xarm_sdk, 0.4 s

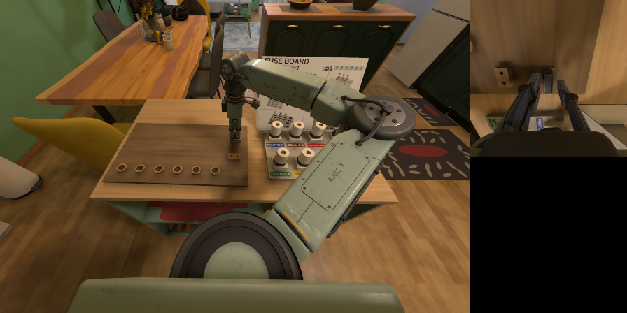R 710 8 76, 0 0 -100, 100 -2 0, 32. Base. Head 1 53. Camera 230 1 536, 60 1 -80, 1 -100 0
arm.set_servo_cartesian([709.6, 7.6, 75.7, 179.8, -0.1, 88.6])
arm.set_gripper_position(227)
base.move(0.0, 0.0, 0.0)
head.move(0.8, 53.4)

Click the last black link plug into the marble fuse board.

arm.set_servo_cartesian([709.5, 7.3, 55.6, 179.8, -0.1, 88.1])
base.move(-0.1, -0.1, 0.0)
